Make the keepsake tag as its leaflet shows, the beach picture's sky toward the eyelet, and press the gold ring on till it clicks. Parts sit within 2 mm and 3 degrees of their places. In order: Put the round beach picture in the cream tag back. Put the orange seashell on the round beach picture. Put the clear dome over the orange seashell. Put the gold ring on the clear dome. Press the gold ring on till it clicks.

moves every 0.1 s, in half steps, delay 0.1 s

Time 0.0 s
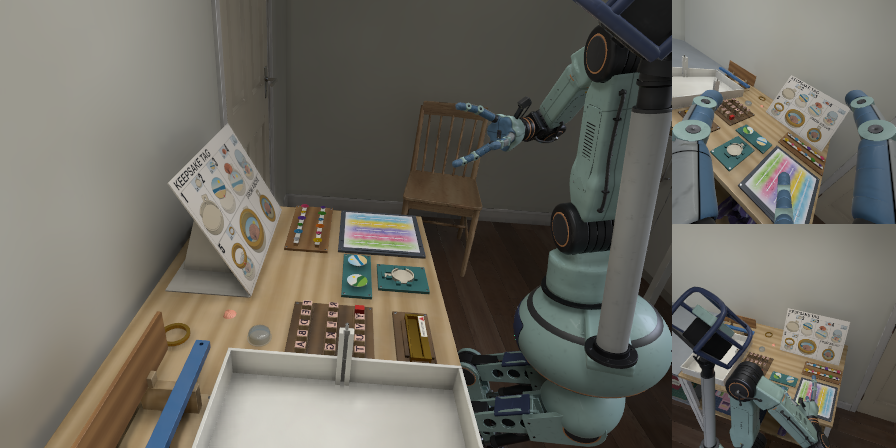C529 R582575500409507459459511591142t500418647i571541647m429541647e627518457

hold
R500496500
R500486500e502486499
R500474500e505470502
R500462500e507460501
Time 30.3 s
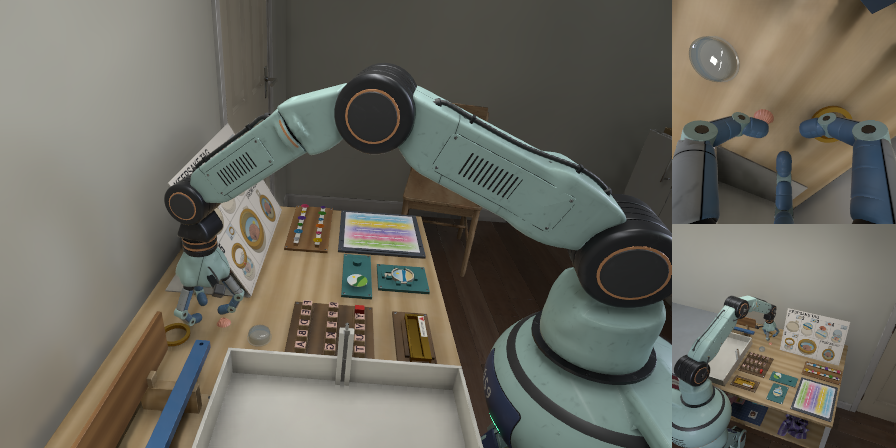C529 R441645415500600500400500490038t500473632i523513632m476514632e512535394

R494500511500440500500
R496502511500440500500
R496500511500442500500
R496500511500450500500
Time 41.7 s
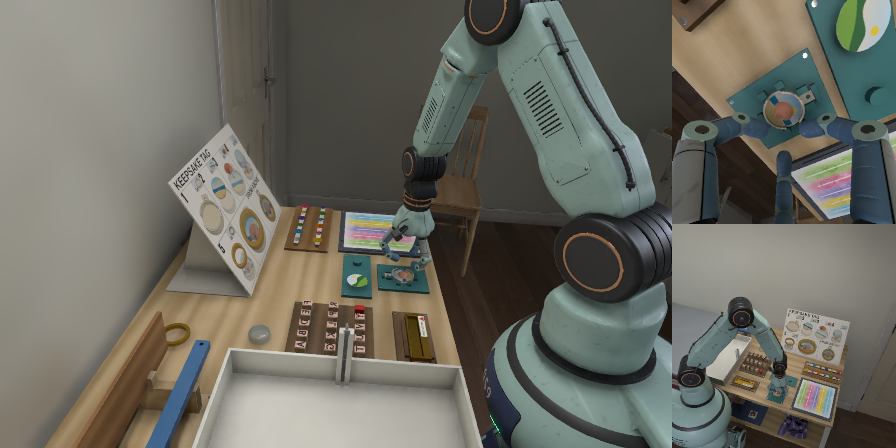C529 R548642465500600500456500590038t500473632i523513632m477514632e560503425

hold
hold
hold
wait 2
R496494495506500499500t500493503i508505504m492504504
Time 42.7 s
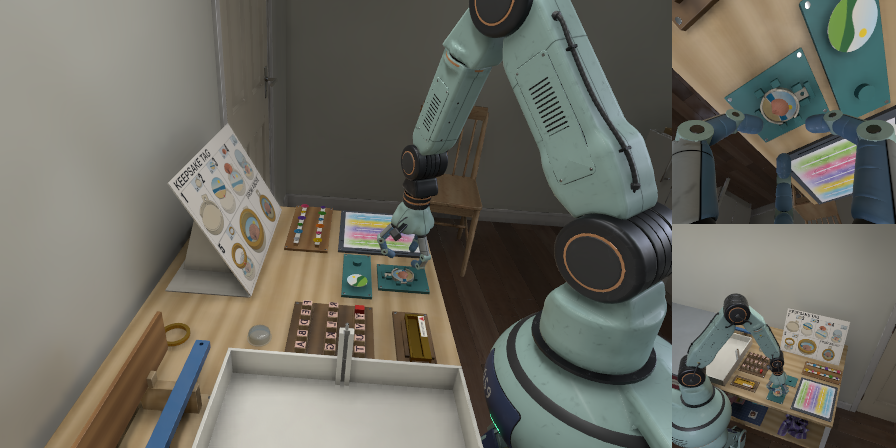C529 R546639464500599511456490589053t500466635i530517636m470517636e560499419

R465494472520496515500
R483496488510498508500
hold
hold
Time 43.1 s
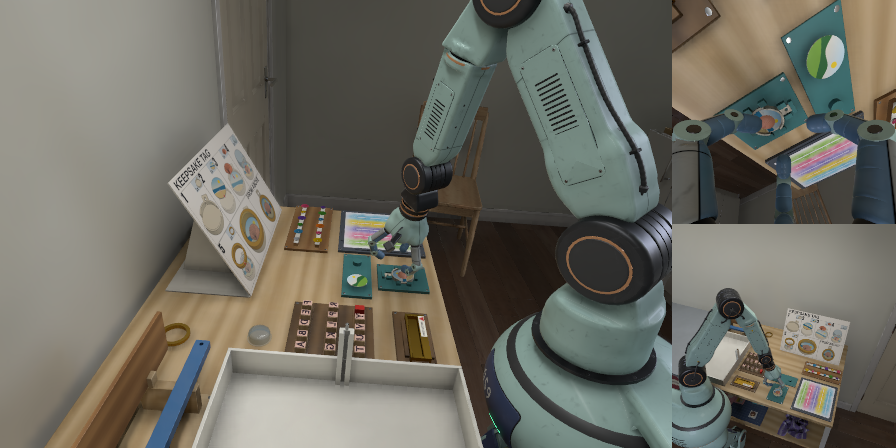C529 R539638459492596526455474585055t500465635i531518636m469517636e558496412

hold
R499500498
hold
hold
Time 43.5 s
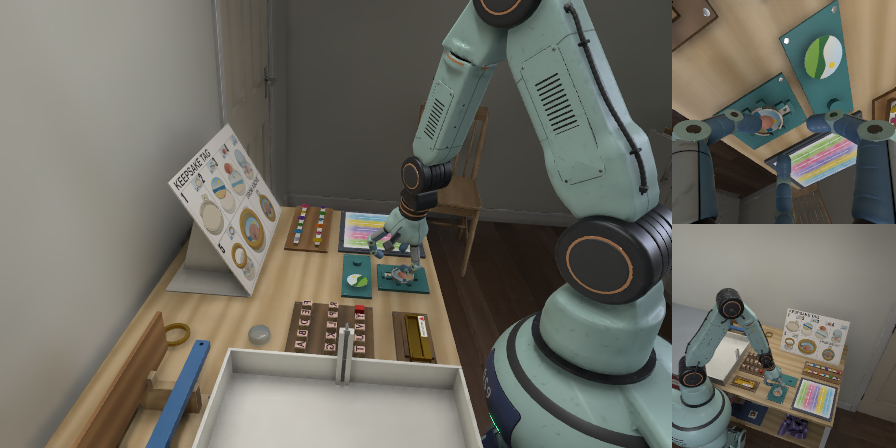C529 R539637459492596525455474585055t500465635i531518636m469517636e558496412

R490498493497500499500
R478494486495498498500
R462490474496498500500
R444490460497496503500
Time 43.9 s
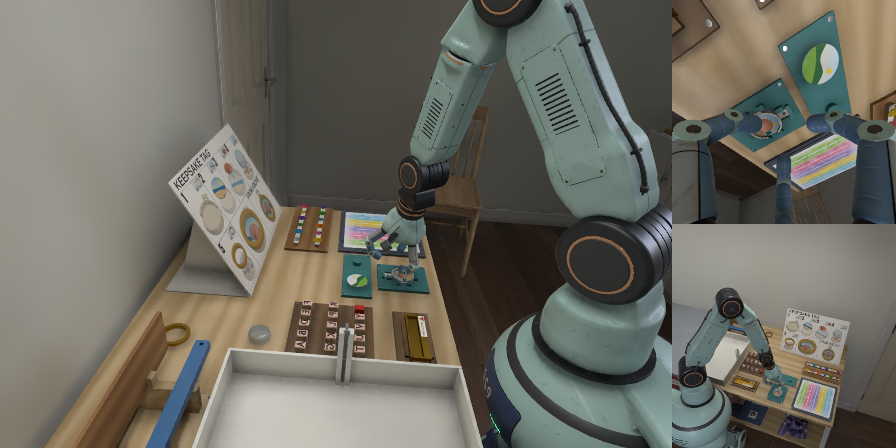C529 R537637458492597523454476586055t500465635i531518636m469517636e557496411

R427494446498494505500
R408498434497492508500
R399498429497492508500
R398500426496492511500
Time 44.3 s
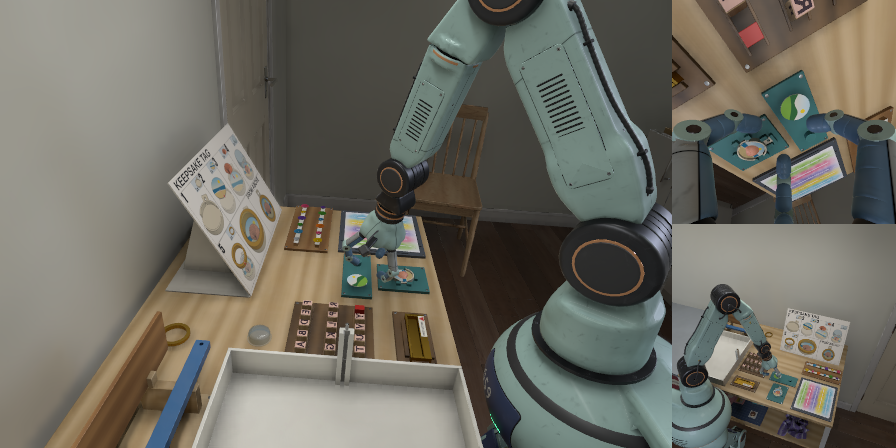C529 R521635447487597521452475584055t500465635i531518636m469517636e552495404

R397502424496490511500
R397504424496490511500
R396506422494490511500
R393508421495490513500
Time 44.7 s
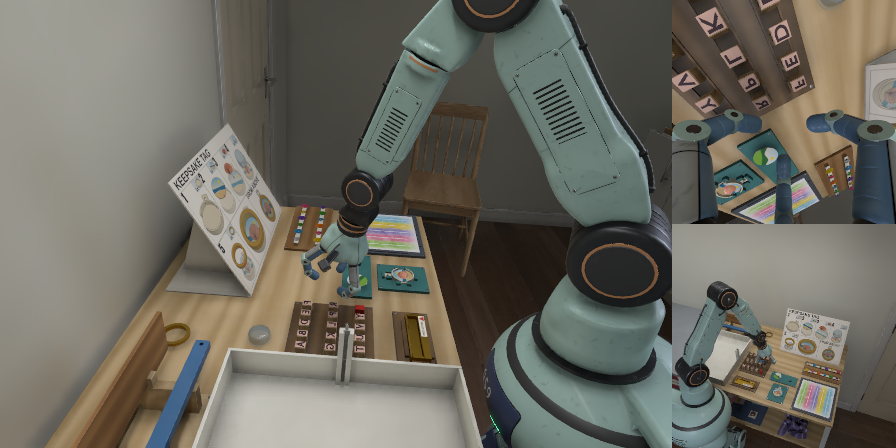C529 R499636432480596518448474581055t500465635i531518636m469517636e545497397

R398510426493492503500
R402510430487492486500
R416514442483494473500
R438516460482496466500
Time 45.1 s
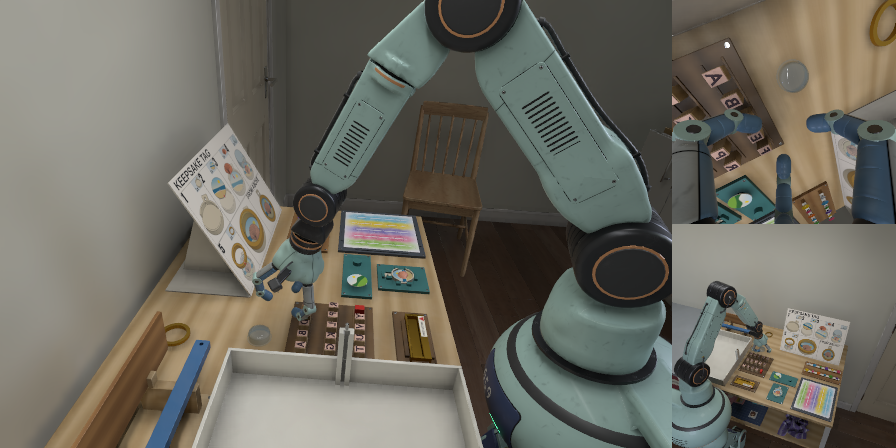C529 R477638416479597511443479579055t500465635i531518636m469517636e534504391

R460520474485496472500
R479526488490498483500
R491522495495500494500
hold
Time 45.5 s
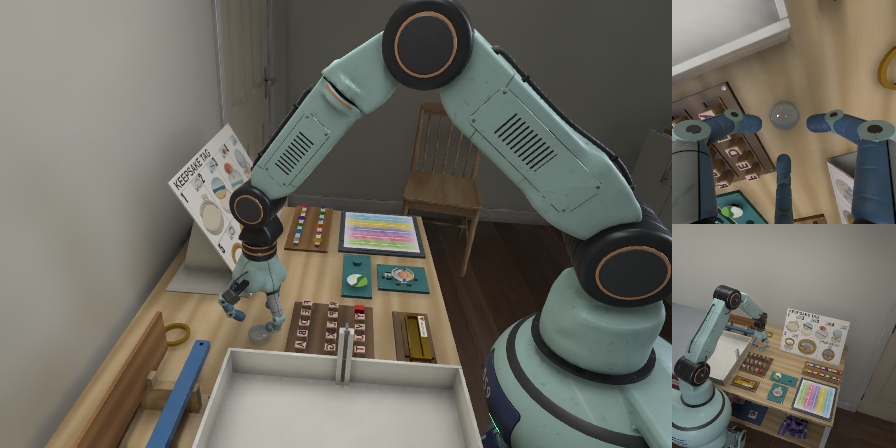C529 R468642409499600501439499579055t500465635i531518636m469517636e524514391

R500502500500500500500
hold
hold
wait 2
R500510500
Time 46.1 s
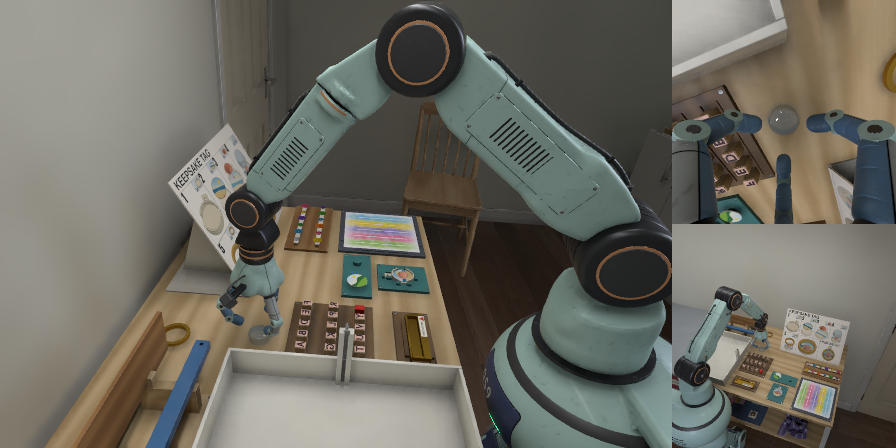C529 R467644409500600500439500579055t500465635i531518636m469517636e523516391

R500522500
R500526500
R498524501
R500524500
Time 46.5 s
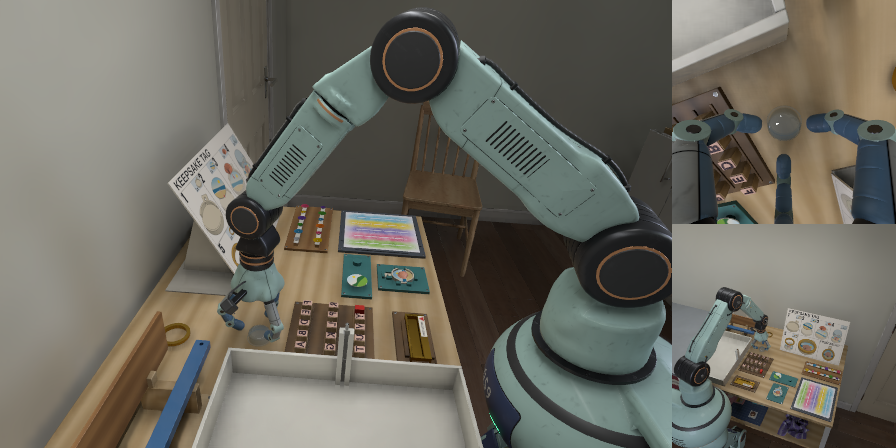C529 R467647409500600500439500579055t500465635i531518636m469517636e521518391

R500522500
R500516500
R500510500
R500506500
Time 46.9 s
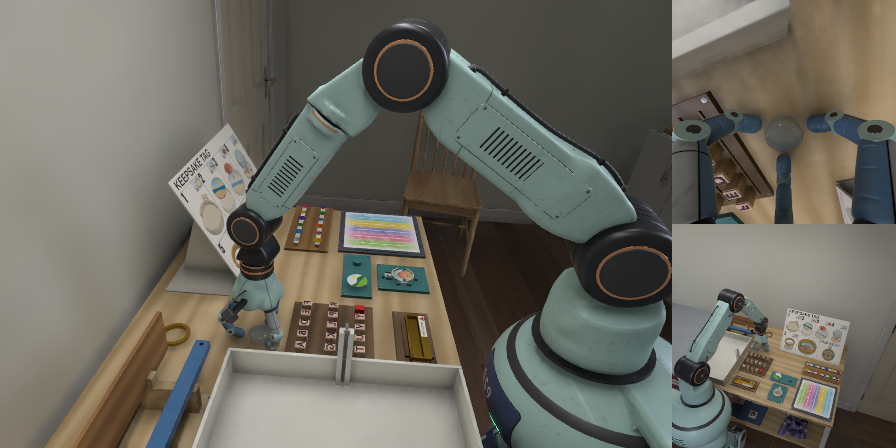C529 R467652409500600500439500579055t500465635i531518636m469517636e519521392

hold
hold
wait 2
Rt500512497i490494496m511494496
Rt500503498i497498499m503499499
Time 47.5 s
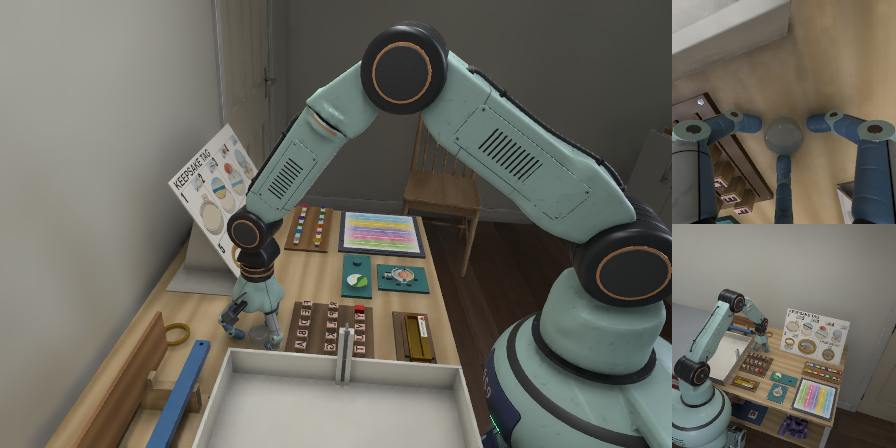C529 R467653409500600500439500579055t500465635i531518636m469517636e519521392

Rt500502498i497498499m503499499
Rt500505499i498499498m504497498
Rt500497502i495497497m505497497
Rt500498501i493496496m507496496
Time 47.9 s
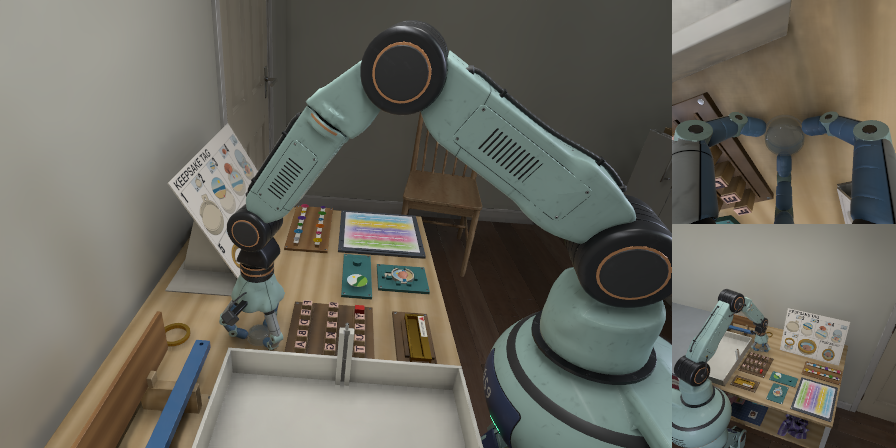C529 R467653409500600500439500579042t500472633i525515634m475515634e519521392

Rm505497497
Rt500503497i493496498m507496498
Rt500504497i494497499m506497499
hold
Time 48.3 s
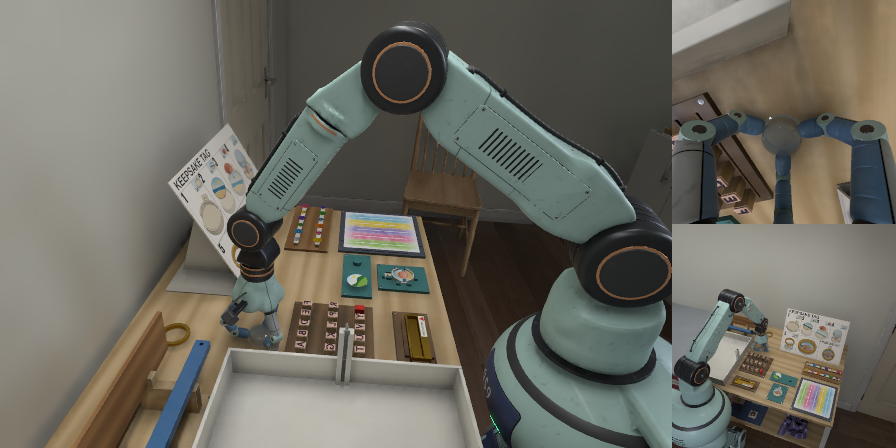C529 R467653409500600500439500579039t500469634i523512632m477512632e519521392

Rm506498498
Rt500502499
Ri494497497
hold
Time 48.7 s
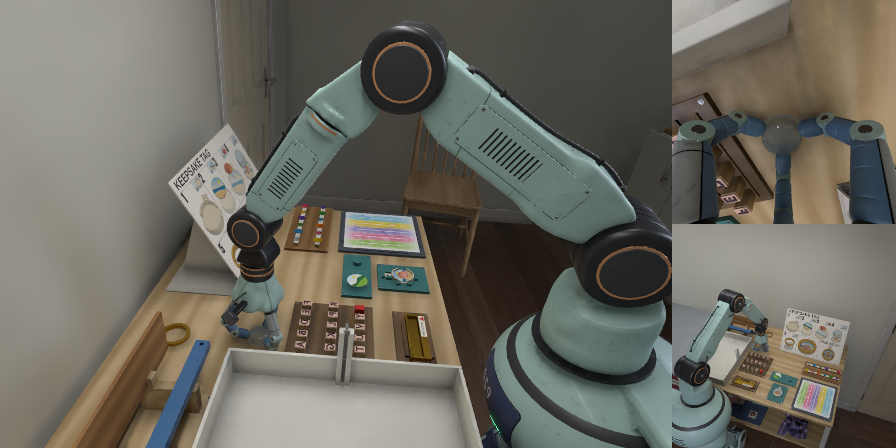C529 R467653409500600500439500579038t500470633i523512633m478512633e519521392

hold
R500482500
R501462502
R509446505503500505500
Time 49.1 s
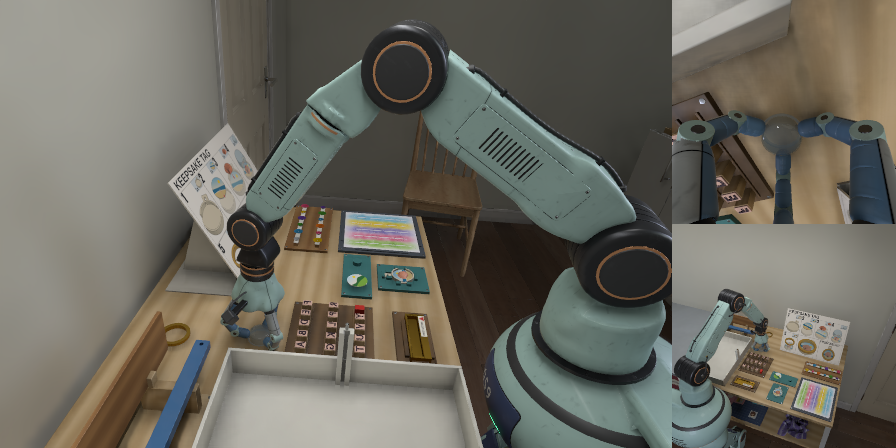C529 R467651409500600500439500579038t500469633i523512633m478512633e520520392

R518442511507500515500
R543454527514502531500i494497497m506497497
R567472540520504544500
R563484537518504536500
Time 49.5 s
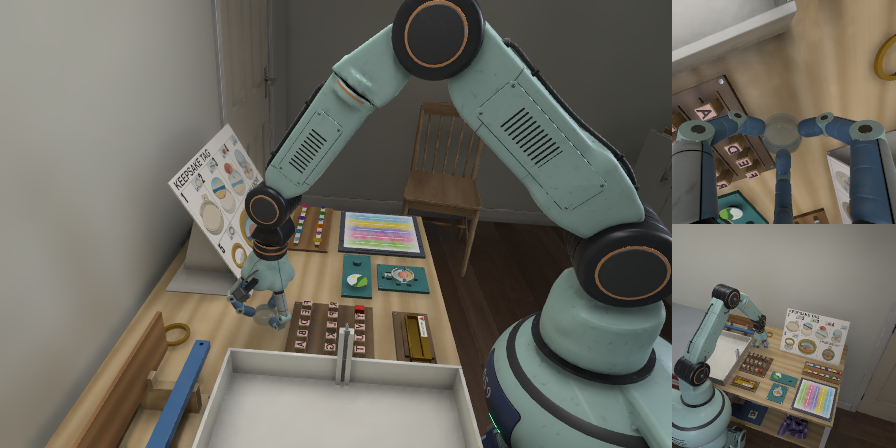C529 R471640412488599506440488579038t500469633i523512633m478512633e529508391

R546492527512504521500
R533496520507502515500
R532498523508502514500
R537496527510504513500
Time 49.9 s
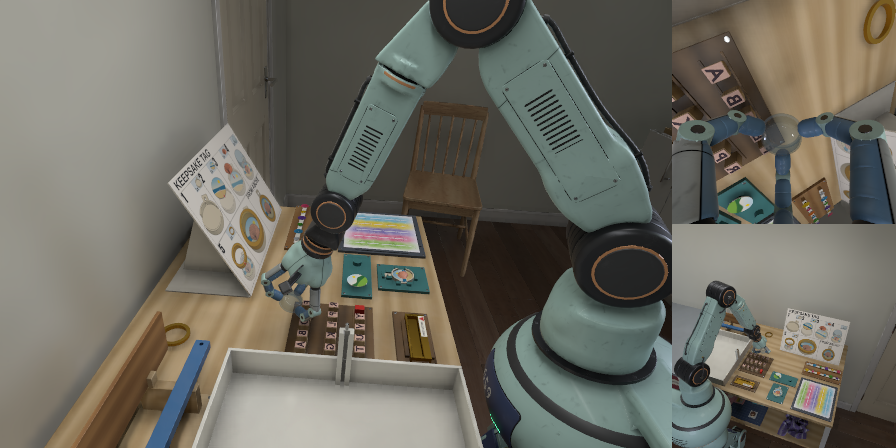C529 R482638419468593516446468578038t500469633i523512633m478511633e538501392

R541496527510504513500
R563496542511506510500
R587498559513508505500
R600498569512510497500
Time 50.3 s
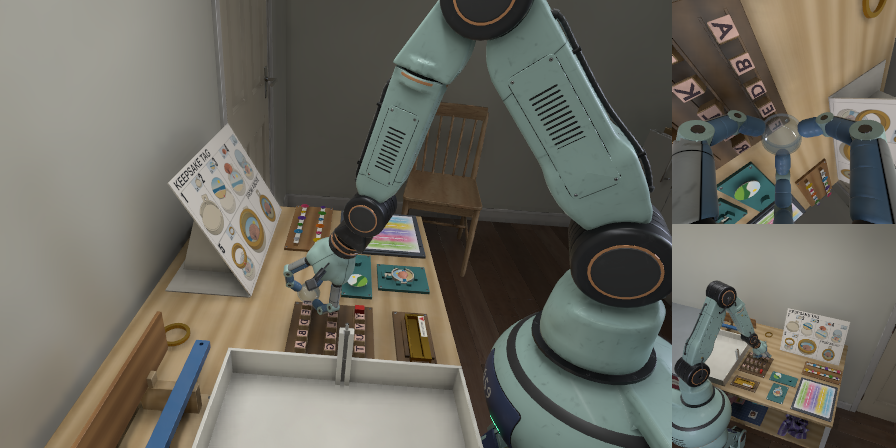C529 R492637426460588524452457577038t500469633i523512633m478511633e542499394

R602500570508512488500
R602502570505512482500
R602504570501512478500
R601508572494510472500
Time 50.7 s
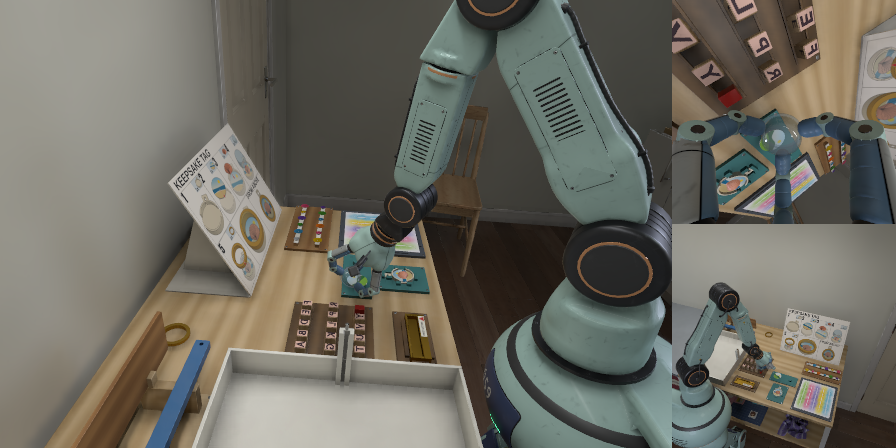C529 R514636441467589532456456578038t500469633i523512633m478511633e549496402

R597510572488510468500
R585512565480510465500
R569514554471508465500
R553514544465506468500
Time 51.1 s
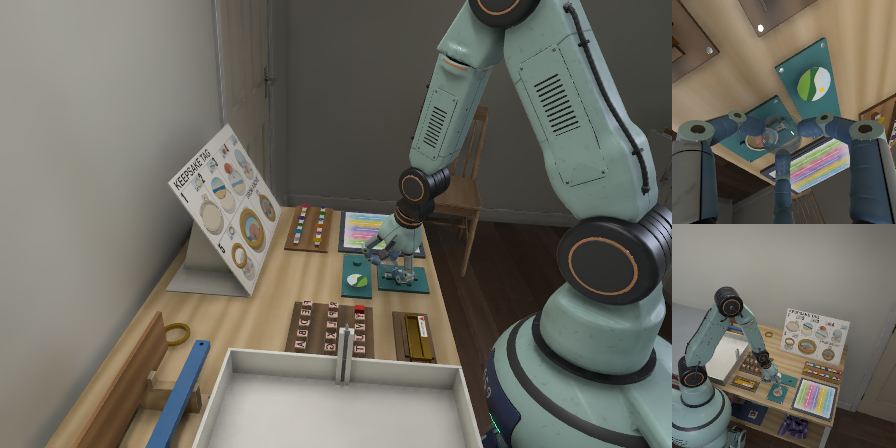C529 R536639455490596525453473584038t500469633i523512633m478511633e556497411

R539516533467506471500
R522522519476504480500
R509526509485502491500
R502518504
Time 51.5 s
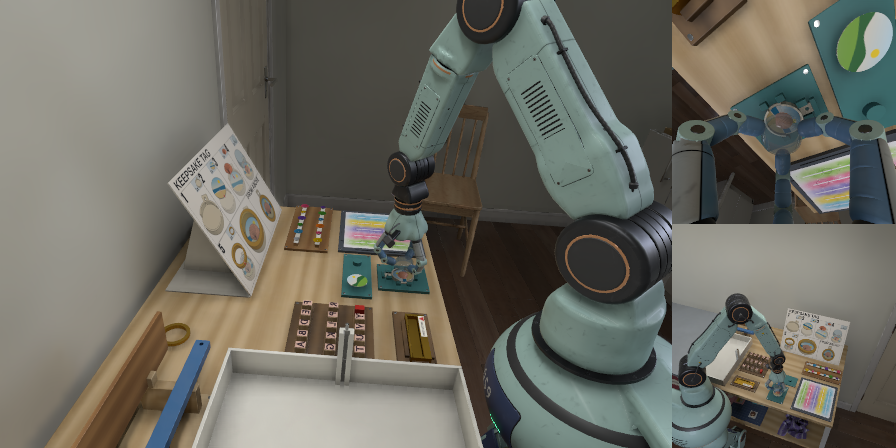C529 R545643461509600502454502589038t500469633i523512633m478511633e555503422

hold
hold
hold
hold
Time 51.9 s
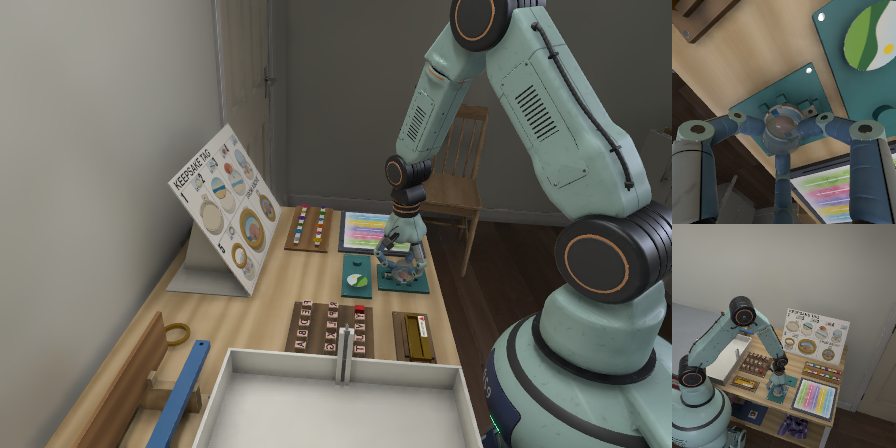C529 R546645462510599500454505589038t500469633i523512633m478511633e555505424

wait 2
R501508502
R502518504
R502518504
R501512502
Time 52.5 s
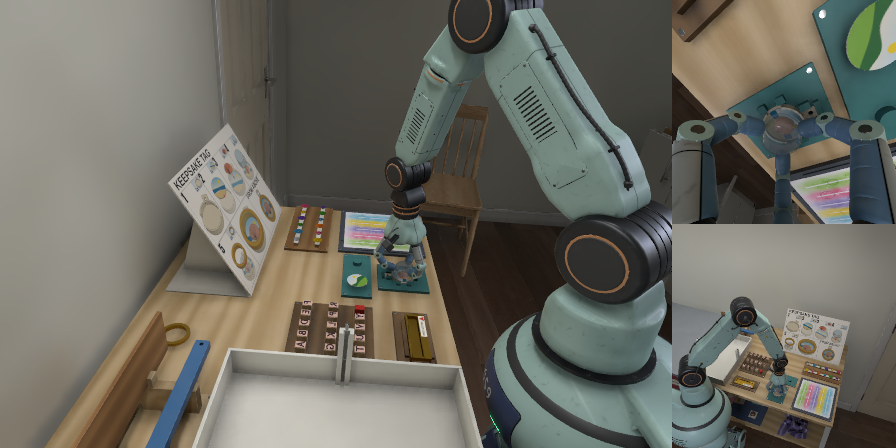C529 R546647462510599500454505589038t500469633i523512633m478511633e554507425

R497506499
hold
R497502499
R498502501
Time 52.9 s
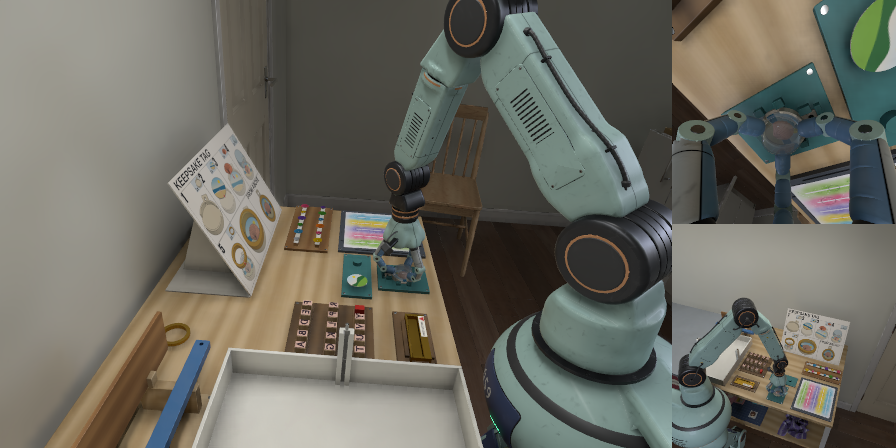C529 R545649462510599500454505589038t500469633i523512633m478511633e553508426

R498502501499500507500
R500504500499500512500
R503504501501500513500
R504504500501500511500
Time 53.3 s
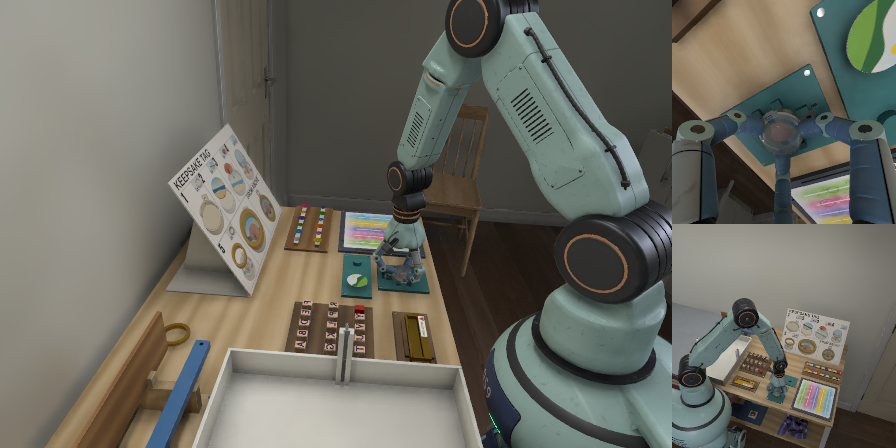C529 R545649462506600499454503589038t500469633i523512633m478511633e554508427

R503502501501500506500
hold
hold
hold
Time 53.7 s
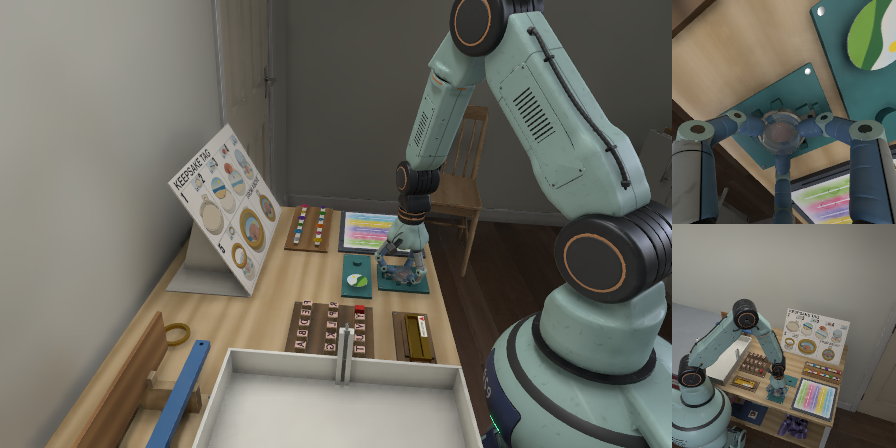C529 R545650462501600500454500589038t500469633i523512633m478511633e556507428

Rt500501500i497498499m503498499
R499498498t500499500i499500500m501500500
Rt500498503i502501500m498501500
R500498500t500498503i503502500m497502500
hold
Rm499501500
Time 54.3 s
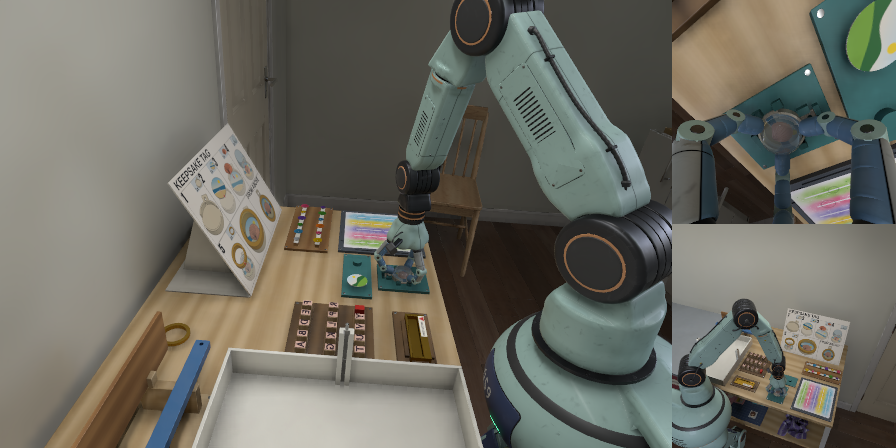C529 R545649462501600500454500589042t500468635i525513633m476512634e556507427

hold
Rt500499500
R500500500t500498501i503502500m497502500
R500486500t500489509i510506509m489507509
R499470498t500490508i509506509m490507509
